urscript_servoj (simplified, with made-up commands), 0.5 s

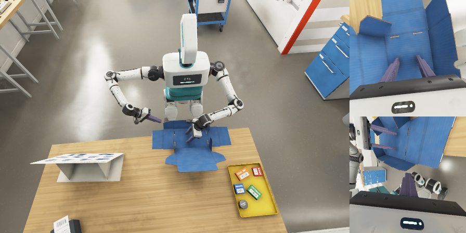R joints 20 91 -30 120 134 -61 14, 338 -225 866, 2 76 -65, -2 -65 -76, 0. L joints 70 19 -66 91 80 -86 -26, 471 -25 818, -1 -38 -93, -100 3 0, 60. Torso joints 253. Base. Camera 1017 -133 1960, -54 2 -84, 7 100 -2
right: servoj([0.3578, 1.5906, -0.5241, 2.0941, 2.3458, -1.0586, 0.2526])
right: rq_move(255)
left: servoj([1.2160, 0.3380, -1.1590, 1.5816, 1.4007, -1.5006, -0.4564])
left: rq_move(135)
set_torso([0.253])
set_base([0.000, 0.000, 0.0000])

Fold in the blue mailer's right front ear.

right: servoj([0.4672, 1.2994, -0.5384, 2.0461, 2.0796, -1.1515, 0.4812])
right: rq_move(254)
left: servoj([1.2009, 0.3367, -1.1731, 1.5754, 1.3844, -1.4889, -0.4575])
set_torso([0.252])
set_base([0.000, 0.000, 0.0002])
